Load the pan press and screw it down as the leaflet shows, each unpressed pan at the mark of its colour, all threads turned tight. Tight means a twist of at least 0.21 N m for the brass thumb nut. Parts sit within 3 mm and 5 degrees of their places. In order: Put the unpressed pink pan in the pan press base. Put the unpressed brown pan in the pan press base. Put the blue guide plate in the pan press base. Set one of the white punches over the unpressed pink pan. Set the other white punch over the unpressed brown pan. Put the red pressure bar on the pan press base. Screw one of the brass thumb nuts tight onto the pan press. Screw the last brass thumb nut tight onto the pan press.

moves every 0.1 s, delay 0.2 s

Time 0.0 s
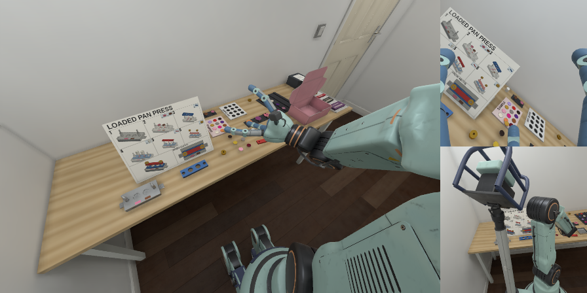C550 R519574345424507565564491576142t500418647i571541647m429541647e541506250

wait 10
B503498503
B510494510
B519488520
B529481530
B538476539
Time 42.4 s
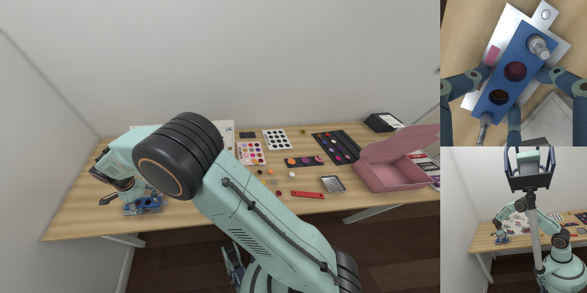C550 R418656306500600499491501600064t500459647i534520646m466520646e485544282

Rt500501499
Rm499500501
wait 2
R501492500m499501500
R502483502500500501500
R508474508502500504500
R516467516504500507500
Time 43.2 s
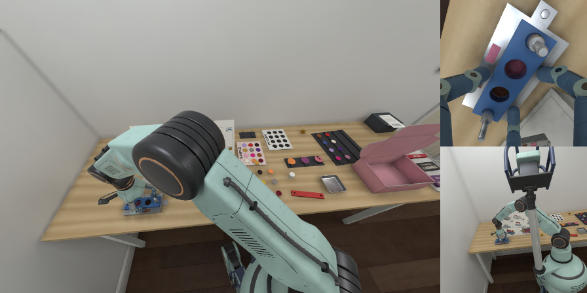C550 R418653307499600499491501600064t500460646i534520646m465520647e487541282

R522462522505500509500
R526461525507501511500
R527462526508501511500
R528461526509501511500
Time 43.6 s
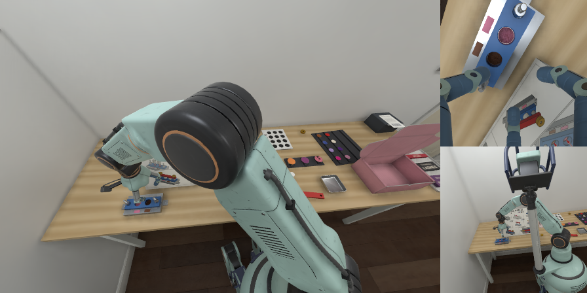C550 R428636317484598508492490599064t500460646i534520646m465521646e501528280

R528461525509501510500
R527461525509501509500
R526461524508501506500
R526460524507501503500
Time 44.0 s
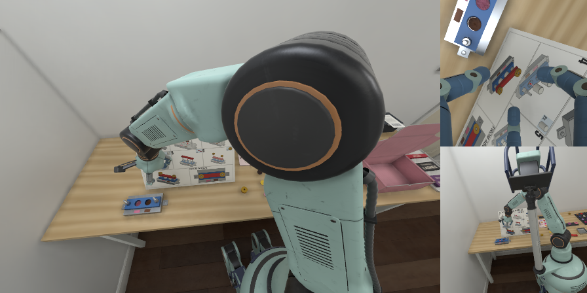C550 R438620327471594520496478597064t500460646i534520646m465521646e520516275

R526460524505501501500
R526461525503502499500
R526461527503502498500
R525463529503502497500
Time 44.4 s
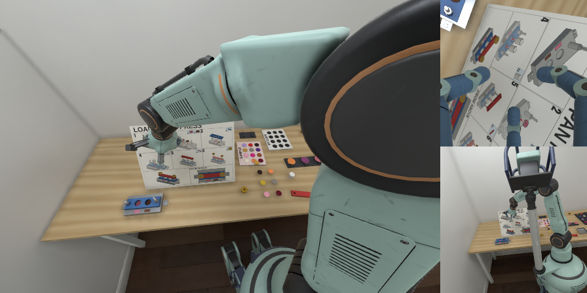C550 R449603338469591527498470596064t500460646i534520646m465521646e531511270

R524466531503502497500
R523468534503502497500
R524470536
R525473539503501497500
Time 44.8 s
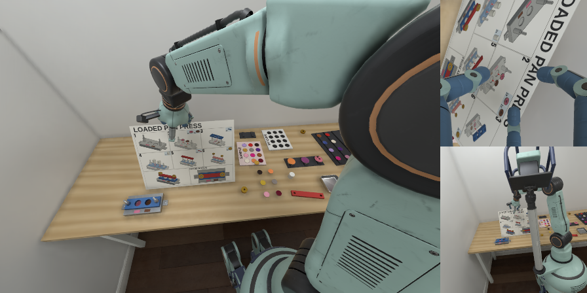C550 R462586353473591532499466594064t500460646i534520646m465521646e535510269

R525478541503502497500
R526483543503502497500
R527492545503502497500
R528502545503502497500
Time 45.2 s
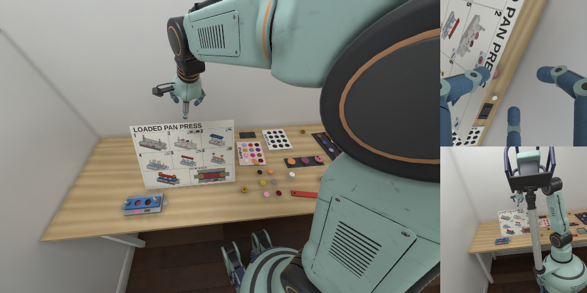C550 R472577369477591535500464593064t500460646i534520646m465521646e534512274

R527514541503502497500
R527524537503502497500
R525533532
R525539528502501498500
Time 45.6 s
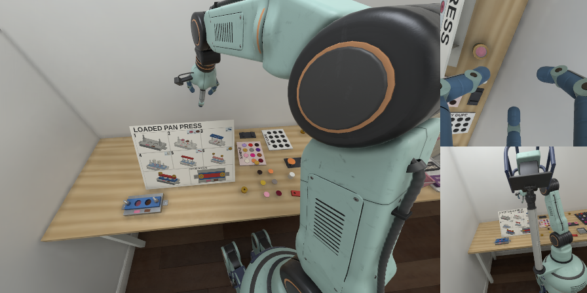C550 R484582387481590539500461592064t500460646i534520646m465521646e533516284

R524542525500502497500
R522543521497502496500
R522545518494501495500
R522546516492501495500
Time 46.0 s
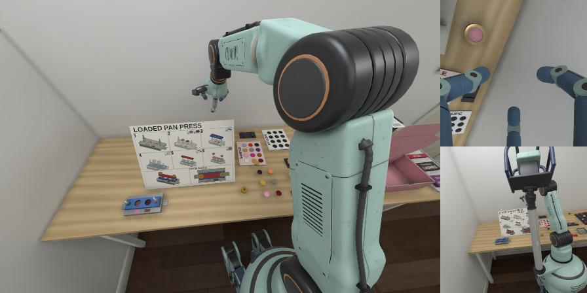C550 R494600398486591538501462592064t500460646i534520646m465521646e532522294

R523547515489501495500
R523547514488501495500
R523547512487501495500
R524548511487500495500
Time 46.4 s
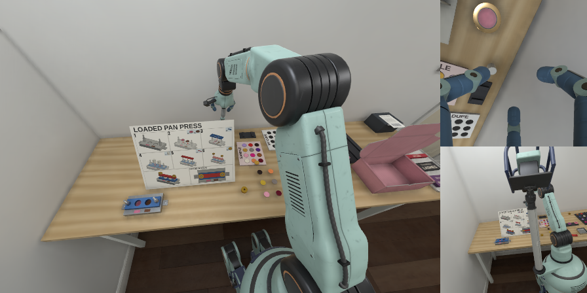C550 R506623404494598521500479598064t500460646i534520646m465521646e531534308

R522547510488500496500
R521546508489500497500
R516537505492501498500
R510527504495501499500
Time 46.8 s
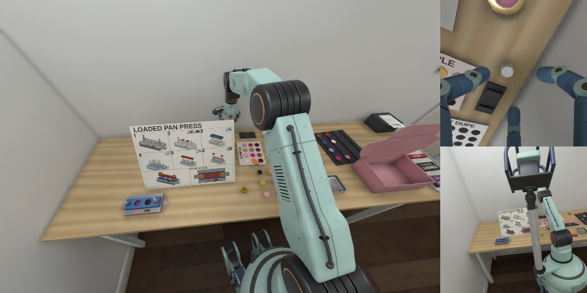C550 R515641407499600504499496600064t500460646i534520646m465521646e532553323

R504514502498500499500
hold
hold
hold
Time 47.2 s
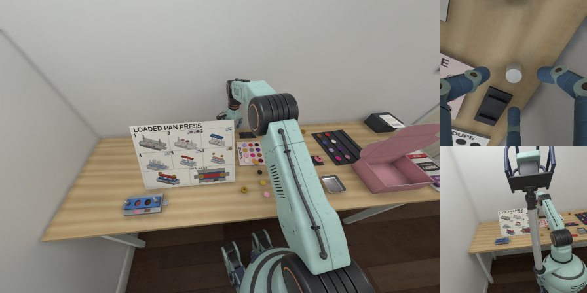C550 R517648408500600500499500600064t500460646i534520646m465521646e533559326

hold
R500506500t500505500i495497500m505497500
R500513500t500511500i490494500m510494500
R500517500t500511500m510494500
R500517500t500502500i499499500m501499500
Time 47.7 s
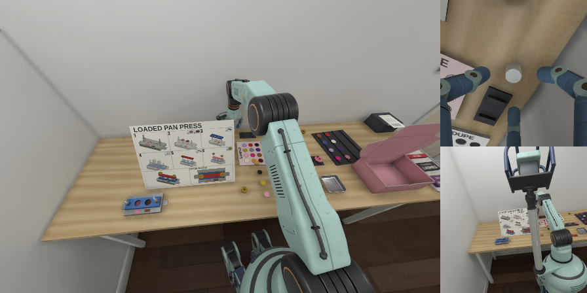C550 R517650408500600500499500600060t500462646i533519646m467520646e532560327

R500514500t500509498i488493496m512493496
R500508500t500504500i497498500m503498500
R500504500t500511497i486492495m515491495
Rt500500501i502501502m499501502
